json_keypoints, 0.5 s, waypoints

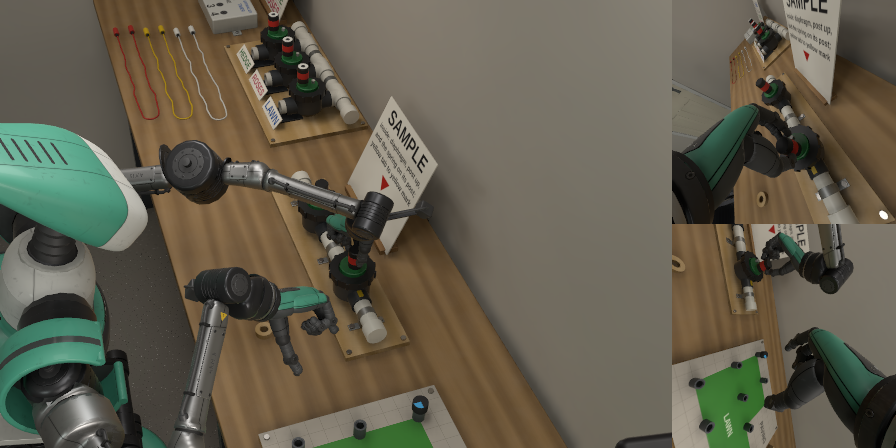R 469 -251 246, 32 -38 -87, 77 64 0, 56, tips 15 -2 124, 15 95 125, 6 43 74, -10 40 66, -21 39 59. L 628 28 137, -1 1 -100, 0 -100 -1, 27, tips 15 -25 124, 24 -68 125, 6 -67 125, -10 -40 66, -21 -39 59. Base. Camera 230 -1069 1317, 22 69 -69, 96 -28 3
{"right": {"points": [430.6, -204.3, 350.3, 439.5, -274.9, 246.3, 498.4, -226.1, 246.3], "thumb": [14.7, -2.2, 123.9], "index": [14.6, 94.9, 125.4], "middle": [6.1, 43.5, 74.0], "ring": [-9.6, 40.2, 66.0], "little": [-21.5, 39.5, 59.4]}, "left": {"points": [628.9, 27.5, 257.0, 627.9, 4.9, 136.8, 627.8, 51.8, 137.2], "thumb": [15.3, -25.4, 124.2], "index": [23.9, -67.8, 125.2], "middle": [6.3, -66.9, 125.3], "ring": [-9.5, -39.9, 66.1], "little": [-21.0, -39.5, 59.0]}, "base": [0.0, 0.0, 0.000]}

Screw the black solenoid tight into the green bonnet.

{"right": {"points": [430.4, -204.0, 350.4, 439.1, -274.8, 246.5, 498.4, -225.6, 246.5], "thumb": [14.8, -2.3, 123.9], "index": [14.7, 95.1, 125.4], "middle": [6.2, 43.7, 73.4], "ring": [-9.6, 40.2, 66.1], "little": [-21.2, 39.4, 58.7]}, "left": {"points": [628.5, 27.8, 257.5, 627.5, 16.1, 137.5, 627.5, 41.1, 137.6], "thumb": [17.4, -52.7, 114.9], "index": [21.9, -53.5, 121.1], "middle": [5.3, -52.4, 119.7], "ring": [-9.5, -40.1, 62.2], "little": [-21.0, -39.5, 56.0]}}
